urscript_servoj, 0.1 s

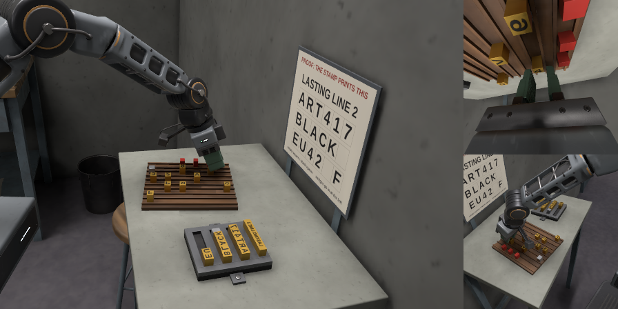R joints -37 43 82 -21 37 48, 564 327 908, 39 3 -92, -6 100 1, 23. Torso joints 477. Camera 512 -533 1369, 9 89 -45, 99 -6 8
servoj([-0.6419, 0.7529, 1.4307, -0.3591, 0.6393, 0.8358])
rq_move(193)
set_torso([0.477])

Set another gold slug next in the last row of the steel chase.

servoj([-0.6417, 0.7578, 1.4370, -0.3651, 0.6276, 0.8428])
